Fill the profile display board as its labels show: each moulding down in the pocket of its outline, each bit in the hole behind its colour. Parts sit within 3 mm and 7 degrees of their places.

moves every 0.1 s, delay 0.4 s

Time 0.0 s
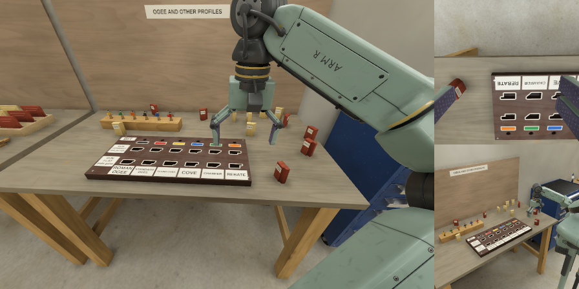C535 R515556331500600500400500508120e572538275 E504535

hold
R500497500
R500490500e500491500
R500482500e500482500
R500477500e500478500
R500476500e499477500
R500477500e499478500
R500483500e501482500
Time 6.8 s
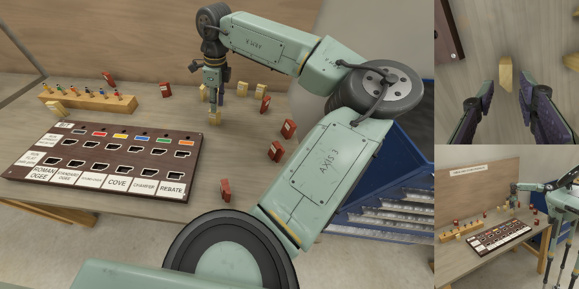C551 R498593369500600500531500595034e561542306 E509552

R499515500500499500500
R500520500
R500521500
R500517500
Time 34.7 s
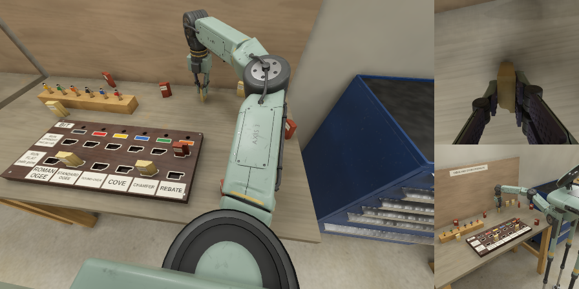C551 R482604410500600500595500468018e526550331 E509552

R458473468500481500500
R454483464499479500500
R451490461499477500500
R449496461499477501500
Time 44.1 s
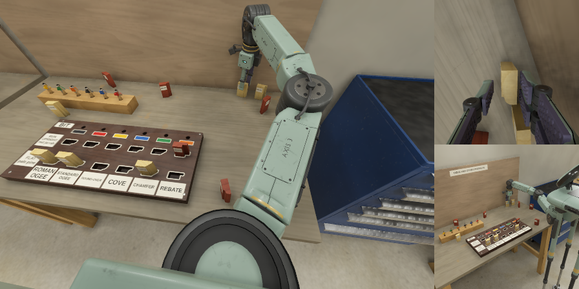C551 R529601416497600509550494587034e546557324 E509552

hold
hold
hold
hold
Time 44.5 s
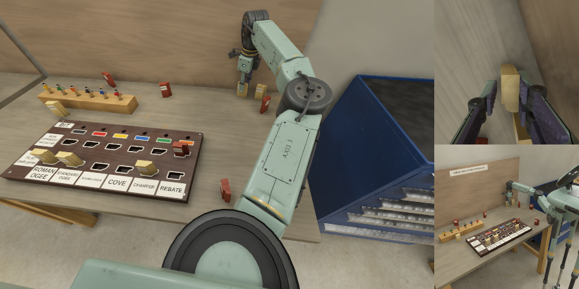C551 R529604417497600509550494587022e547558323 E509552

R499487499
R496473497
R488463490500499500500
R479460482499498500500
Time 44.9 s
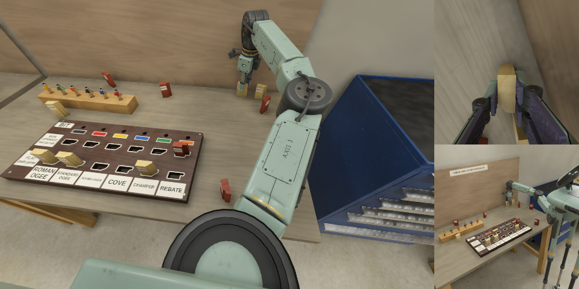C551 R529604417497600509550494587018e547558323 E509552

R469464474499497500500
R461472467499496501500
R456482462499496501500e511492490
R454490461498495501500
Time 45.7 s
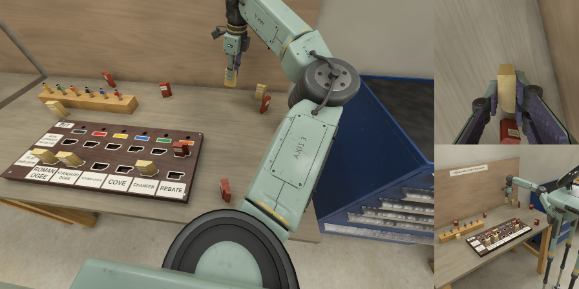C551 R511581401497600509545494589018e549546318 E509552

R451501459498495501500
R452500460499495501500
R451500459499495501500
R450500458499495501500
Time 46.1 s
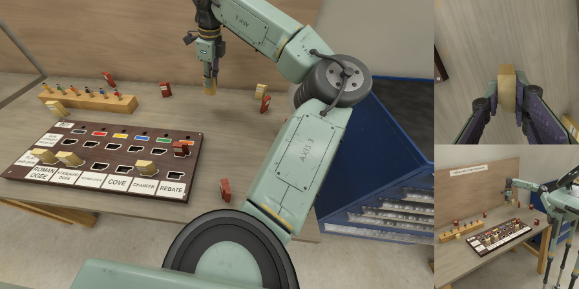C551 R490579384497600507538495592018e551544316 E509552

R451500460498496501500
R452500460498496501500
R451500459499495501500
R451500459499495501500e468502515
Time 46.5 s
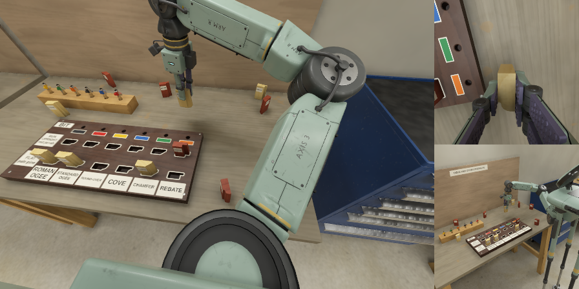C551 R468580366496600505531496595018e546541318 E509552

R451501459499495501500e463509519
R452502460499495501500e461504515
R453503461499496501500
R453506460499496501500e457498507
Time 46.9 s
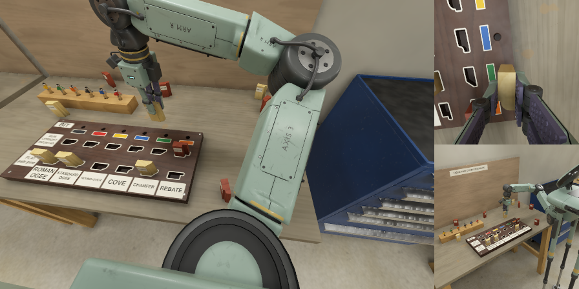C551 R447579348495600504524498597018e535537322 E509552

R455513462499496501500e455514512
R460519467e459516510
R472523477500499501500e473512506
R485523487500499501500e487509504
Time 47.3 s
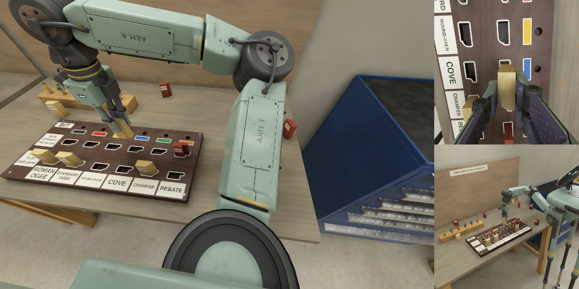C551 R426580331494600502518499598018e518538328 E509552

R495518496
R499511500
R500505501
hold
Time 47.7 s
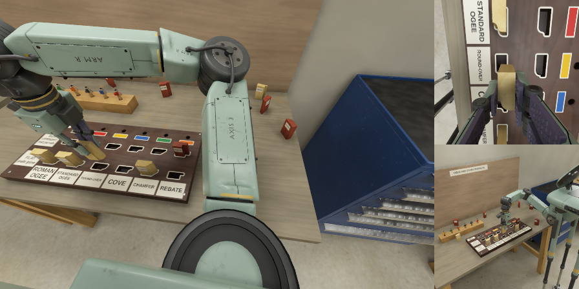C551 R409588316494600501514499599018e500543332 E509552

hold
hold
R501501500500500502500
R501502500500500504500
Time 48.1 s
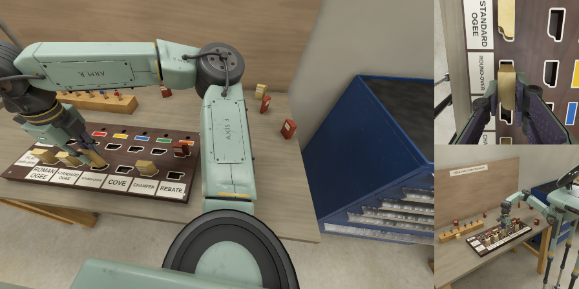C551 R407594315493600501513500599018e499545333 E509552

R501504500500500504500
R500505499
R500505500
R500505500
R500505500
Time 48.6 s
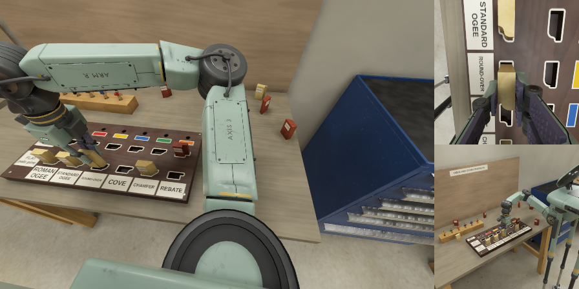C551 R407594315490599501513500599018e501546333 E509552

R500505500
R500506500
R500505500
R500505500
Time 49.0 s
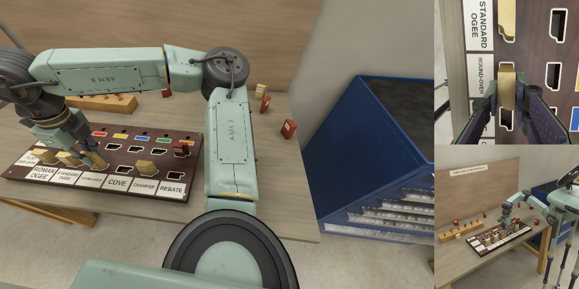C551 R408596315488599501513500599018e502547333 E509552

R500505500
R500504500
R500502500
hold
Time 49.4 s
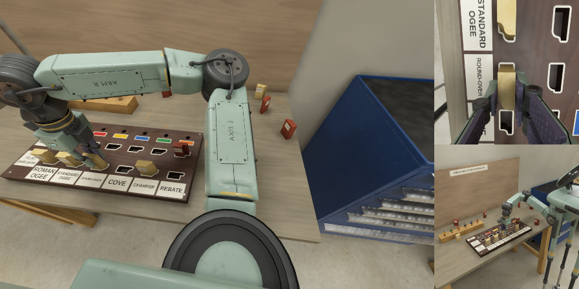C551 R407599315488599501513500599018e502548334 E509552

hold
R500500500500500500510
R500500500500500500509
hold
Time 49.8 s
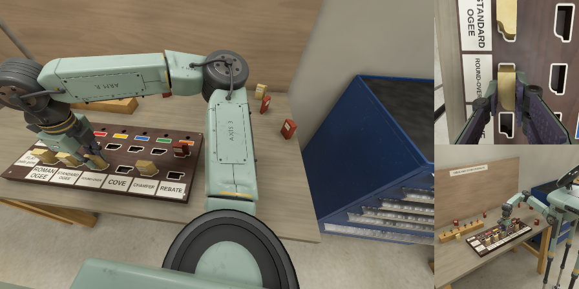C551 R407600315488599501513500599018e502549334 E509552

hold
R500493500500500500506
R500480500
R500470500
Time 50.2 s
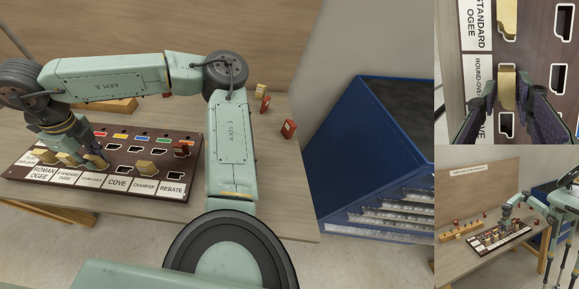C551 R407600315489599501513500599027e502549334 E509552

R502468501
R510476507
R523488516
R536497525500501500500
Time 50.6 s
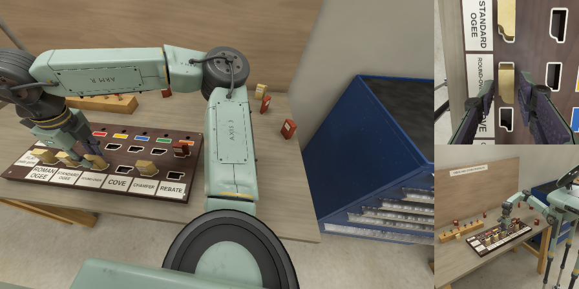C551 R407595315488599501513500599033e502547333 E509552

R546501532500502499500
R551501535500503499500
R554500537500504499500
R553500536500503498500e544513490
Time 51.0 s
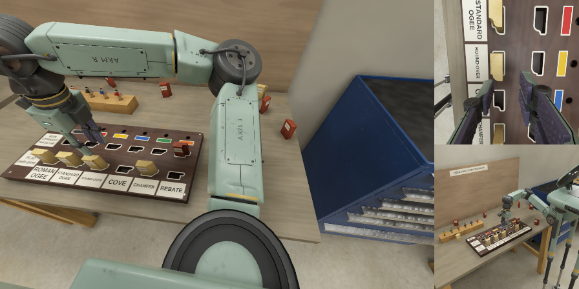C551 R415586320488599501513500599033e507543332 E509552

R552500536500503498500e539512488
R552501536500504498500e537510486
R553500536500504498500e536496479
R553500536500504498500e533491477
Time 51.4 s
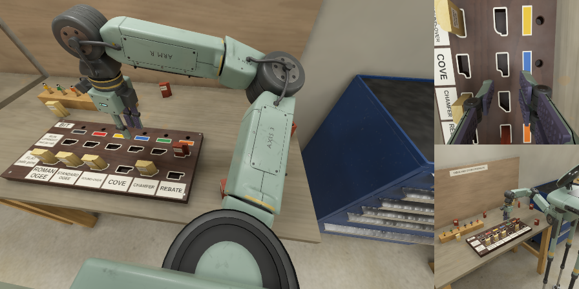C551 R437586335489599502518500598033e529548329 E509552

R553500536501504498500
R553500537501504498500
R553500537501504498500
R552500535500504498500e515492484
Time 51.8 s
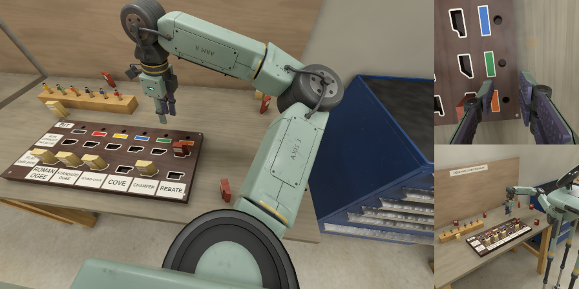C551 R461586351491600502524500597033e546551322 E509552

R553500536500504498500e512489485
R553499537501504498500e509496490
R552500537501503499500
R552501536501503499500
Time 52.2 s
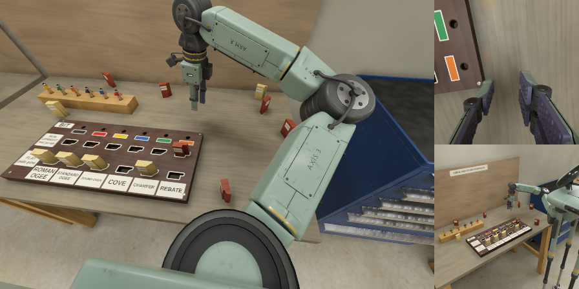C551 R484586367493600503529499596033e557552314 E509552

R552500536501504498500
R553500537501504498500
R552501537501504498500
R553503538501504498500
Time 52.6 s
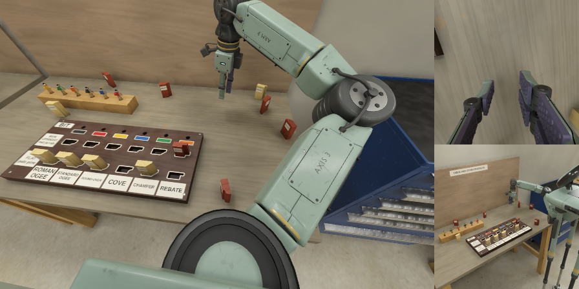C551 R508586383495600503534499594033e561550310 E509552

R550505537
R542509531502501499500
R531513523
R518511514
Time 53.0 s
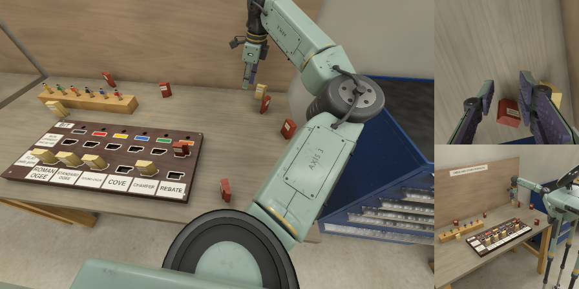C551 R532587399497600503540498592033e559551312 E509552

R505506506
hold
hold
hold
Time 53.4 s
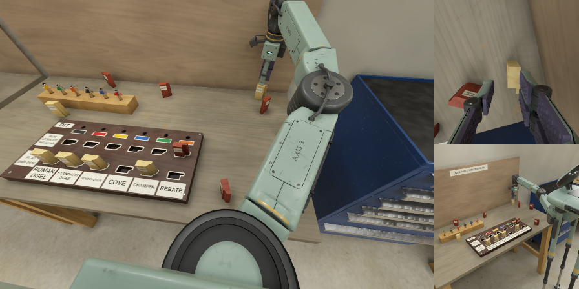C551 R549591410497600504542497591033e551553319 E509552

hold
hold
R498500501
hold
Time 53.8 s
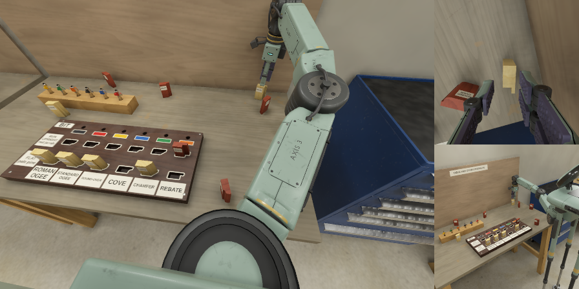C551 R550592411498600505541496591033e550553320 E509552

hold
hold
R502508500499502499500
R503517500
R502522501500501500500
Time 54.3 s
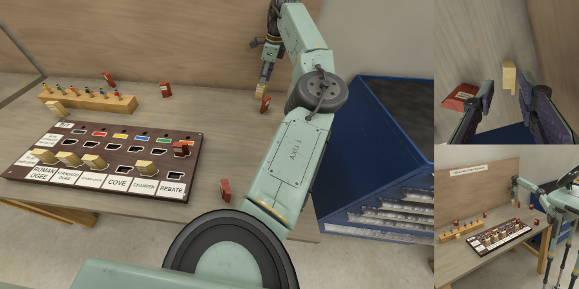C551 R549592411498600505541496591033e550553320 E509552

R501521501
R500517500
R500512500500500500467
R500506500
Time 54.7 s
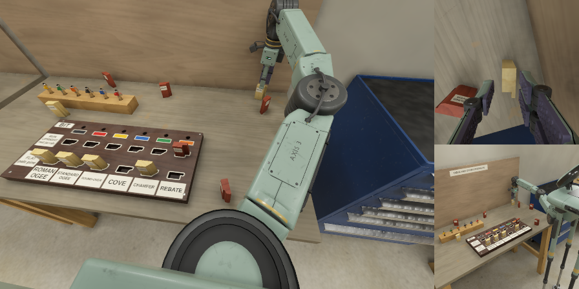C551 R550597411499600504543497590033e550555320 E509552

R500503500
R500501500
hold
hold
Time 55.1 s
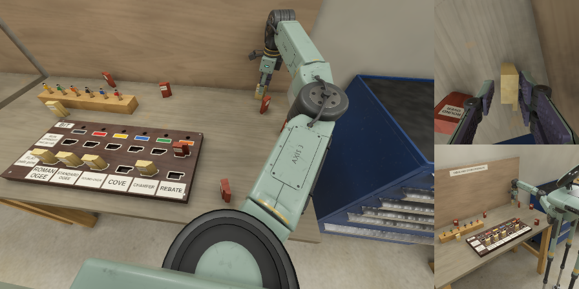C551 R550604411499600504543497590031e553559320 E509552

hold
hold
hold
hold
